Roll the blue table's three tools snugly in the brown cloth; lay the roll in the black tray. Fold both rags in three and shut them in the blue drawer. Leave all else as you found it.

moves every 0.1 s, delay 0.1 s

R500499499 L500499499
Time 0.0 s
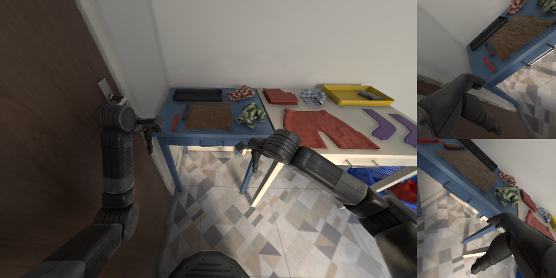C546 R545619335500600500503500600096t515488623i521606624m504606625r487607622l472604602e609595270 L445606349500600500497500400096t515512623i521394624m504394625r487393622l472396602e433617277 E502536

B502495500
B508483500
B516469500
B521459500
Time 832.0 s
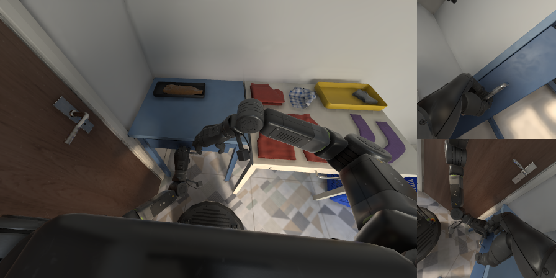C557 R502619312501600505400501505060t515509624i521584626m504584625r487585622l472587609e599586291 L472673345507545589495589455000t514458624i521453625m504456622r488457620l473453609e424630243 E505555

L501494513
L501494513
L501494513
L501494513
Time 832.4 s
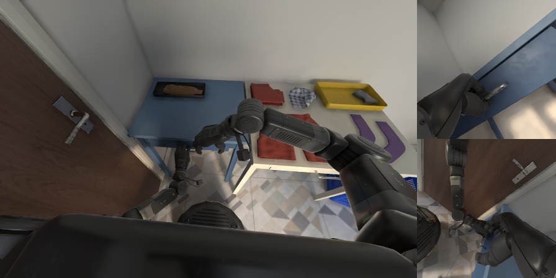C557 R502619312501600505400501505060t515509624i521584626m504584625r487585622l472587609e599586291 L472673347507545589495589455000t514458624i521453625m504456622r488457620l473453609e424630245 E505555

L501494512
L501494512
L501494512
L501494511
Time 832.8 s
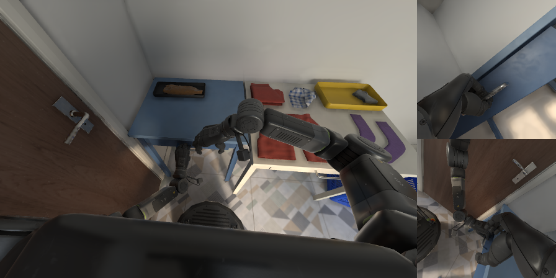C557 R502619312501600505400501505060t515509624i521584626m504584625r487585622l472587609e599586291 L472673349507545589495589455000t514458624i521453625m504456622r488457620l473453609e425630247 E505555

L501494510
L501494510
L501494510
L501494510
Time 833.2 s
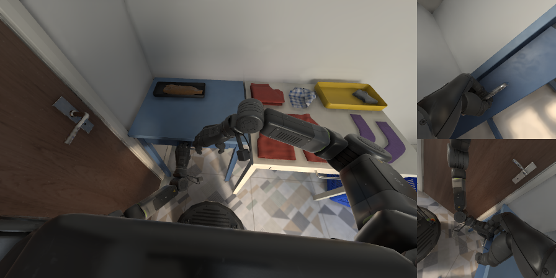C557 R502619312501600505400501505060t515509624i521584626m504584625r487585622l472587609e599586291 L473673350507545589495589455000t514458624i521453625m504456622r488457620l473453609e426630248 E505555

L501494509
L501494510
L501494510
L501494510
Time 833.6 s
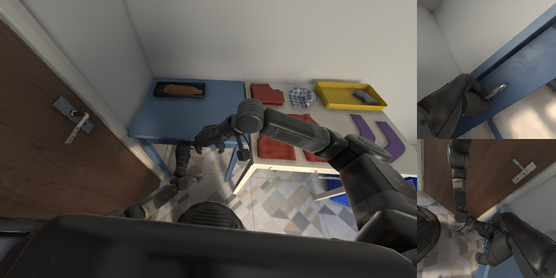C557 R502619312501600505400501505060t515509624i521584626m504584625r487585622l472587609e599586291 L473673352507545589495589455000t514458624i521453625m504456622r488457620l473453609e426630249 E505555

L501495510
L501495511
L501495512
L501495513i498517491
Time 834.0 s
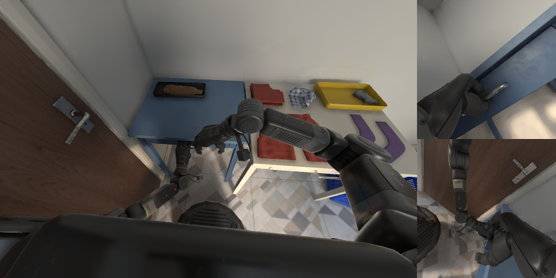C557 R502619312501600506400501505060t515509624i521584626m504584625r487585622l472587609e599586291 L473673352507545589495589455000t514458624i521454624m504456622r488457620l473453609e426630250 E505555

L501495514
L501495515
L500500501500500500500
hold
hold
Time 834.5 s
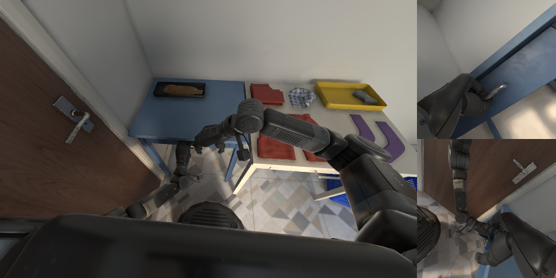C557 R502619312501600506400501505060t515509624i521584626m504584625r487585622l472587609e599586291 L473674352507545589495589455000t513458624i521453624m504456622r488457620l473453609e426630250 E505555

hold
hold
hold
Rt500497500i500504500m500504500r500504500l500503499 L501497501t506468483i498518491r500499500l500499500
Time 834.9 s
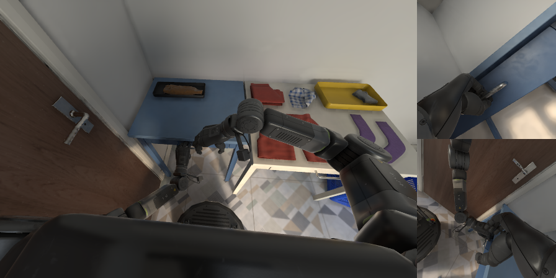C557 R502619312501600505400501505060t515509624i521584626m504584625r487585622l472587609e599586291 L473674351507545589495589455000t513456623i521452625m504455623r488457620l473453609e426630249 E505555

Rt500491500i500509500m500509500r500509500l500507498 L500496499t505479490i499509496m500498500r499494501l498495501
L500496497t502499498i500494500m499488502r499487502l498490501
Rl500504499 L500495495t501513501i500491500m499484503r499483502l499485500
L500495494t501515501i500488501m500488502r500489500
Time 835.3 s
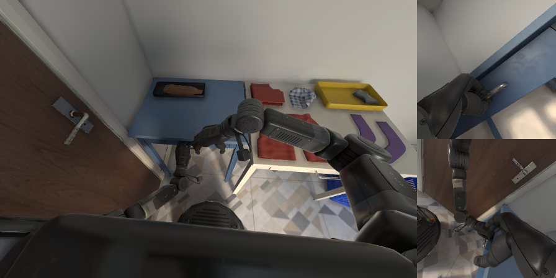C557 R502619312501600505400501505076t515501625i521593626m504592625r487593622l472594607e599586290 L473673350507545589495589455000t514457623i521448625m503448624r488448621l471445610e426630248 E505555

Rt500497500i500503500m500503500r500503500l500503499 L500497493t501508502i500496501m501498501r500497500l501497500
Rt500492500i500509500m500509500r500508500l500507497 L500498495t500505501i500494500m501494501r500495500l501496500
Rt500488499i500511499m500513500r500510500l500508496 Lt500507500i500491499m501489500r500490500l500491500
Ri500508498r500508500l500507496 L500499499t500512500i500485500m501482500r500487500l500487500
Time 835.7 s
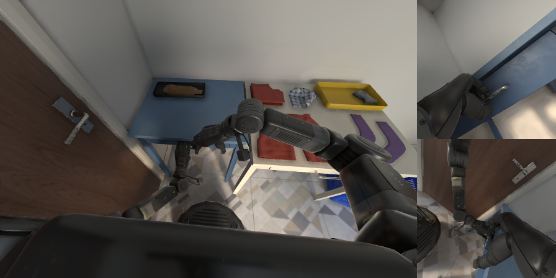C557 R502619312501600505400501505091t515494625i521601626m504599625r487600622l472599605e599586290 L473673349507545589495589455016t515470625i521439626m504440625r487438621l473436609e425630246 E505555

Rr500505500 Lt500511500i500488500m500483499r500489500l500489500
Rm500501500 Lm500480500r500493500
Ri500503499 Lm500479500
Li500498500m500478501
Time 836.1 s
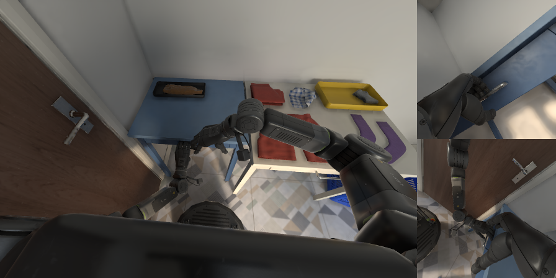C557 R502619312501600505400501505096t515488623i521602625m504606625r487606622l473602603e599586290 L473674348507546589495589454037t515481625i521426625m505433623r487425621l473423609e425630246 E505555

Lm500477500l500499500
Li500498500m499477500
Lm499476500
Lm499476500
Li500498501m499475500
hold
Lm499475499
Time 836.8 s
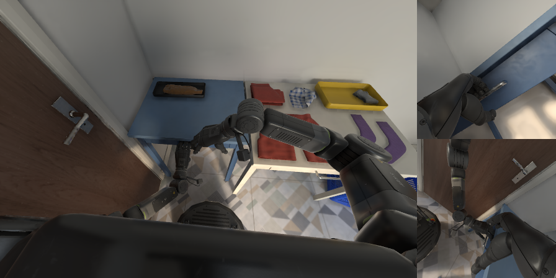C557 R502619311501600505400501505096t515488623i521605625m504606625r487606622l473603603e599586290 L473675348508546588495589454041t515482625i521426625m504427625r487424621l473422609e425630246 E505555

L500489500
Li501497501m499475498
Lm499474498
Li501496501
L500489499
Li500496500
L501488500
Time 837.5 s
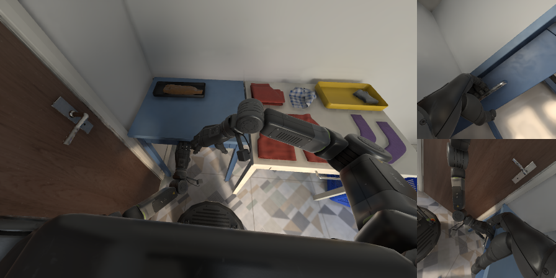C557 R502619311501600505400501505096t515488623i521605625m504606625r487606622l472603603e599586290 L473675347508546588495589454042t515482625i521424626m504426625r487424621l473422609e425630246 E505555

L500488500t500501500m499474498r500498500l500498500
L500486496t500507500i500495500m499470496r500493500l500494500
L499486491t500508500i500494500m500469496r500491500l500492500
L499485487
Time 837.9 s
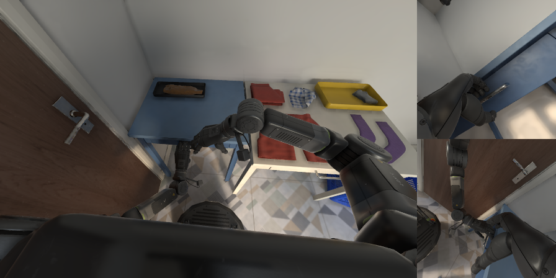C557 R502619312501600505400501505096t515488623i521605625m504606625r487606622l472603603e599586290 L473673345507544589496590456050t515486625i521419626m504422624r487420621l473417610e424630245 E505555

L498486486m500471497
L498487485m500472498
L498491483t500502500i500498500m500476498r500498500l500498500
L499495483t500508500i500492500m500478498r500493500l500494498
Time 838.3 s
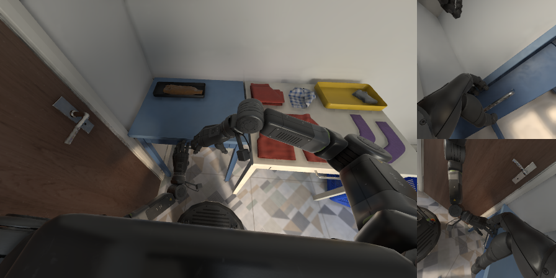C557 R502619312501600505400501505096t515488623i521605625m504606625r487606622l472603603e599586291 L472667340507543590496590457066t515490625i521416626m504402622r487415621l473413609e420629239 E505555

L498499481t500513500i500487500m501485498r500488500l500490496
L498498482t500516499i500488500m500501503r500484500l500489495
L499498481t500514498i500487498m500507504r500486500
L499496482i500491498m500508504r500491500e496497484
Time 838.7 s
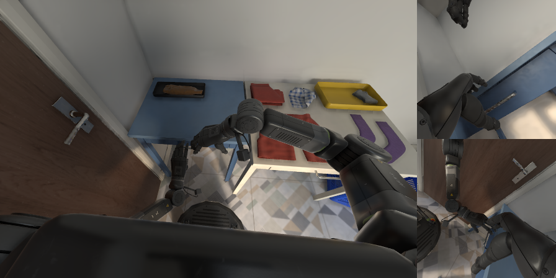C557 R502619312501600505400501505096t515488623i521605625m504606625r487606622l472603603e599587290 L471665333507545589495589455096t515506624i521402626m504387622r487399622l473404606e417628234 E505555

L499496483m500504502l499494497
L499495484m500502501l499494497
L499495484
L499495483
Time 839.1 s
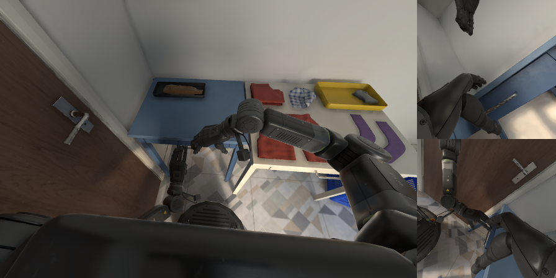C557 R502619312501600505400501505096t515488623i521605625m504606625r487606622l472603603e599586290 L471664327507545589495589455096t515512623i521394624m504393625r487393622l472397603e415626228 E505555

L499495483
L499494484
L499494484
L499494484
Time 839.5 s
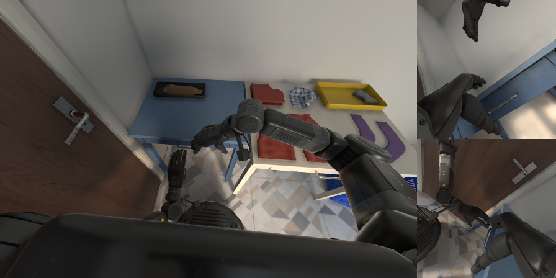C557 R502619312501600505400501505096t515488623i521605625m504606625r487606622l472603603e599586291 L470662320507545589495589455096t515512623i521394624m504393625r487393622l472396602e413624224 E505555

L500496485
L500497491
hold
hold
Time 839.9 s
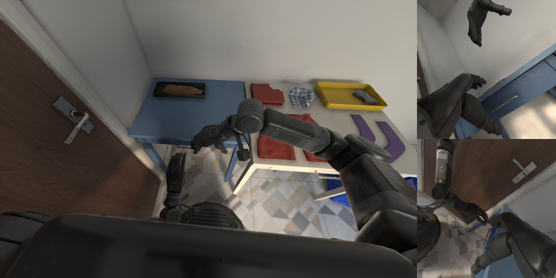C557 R502619312501600505400501505096t515488623i521605625m504606625r487606622l472603603e599586291 L470660315507545589495589455096t515512623i521394624m504393625r487393622l472396602e411623220 E505555

hold
hold
hold
hold
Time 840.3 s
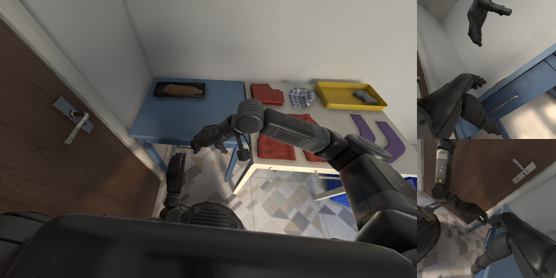C557 R502619312501600505400501505096t515488623i521605625m504606625r487606622l472603603e599586291 L470660315507545589495589455096t515512623i521394624m504393625r487393622l472396602e411623220 E505555

hold
hold
hold
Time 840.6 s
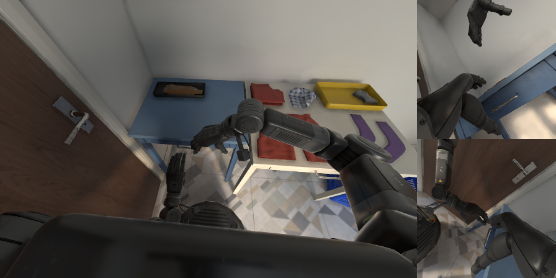C557 R502619312501600505400501505096t515488623i521605625m504606625r487606622l472603603e599586291 L470660315507545589495589455096t515512623i521394624m504393625r487393622l472396602e411623220 E505555

hold
hold
hold
hold
hold
hold
L500500501
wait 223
done
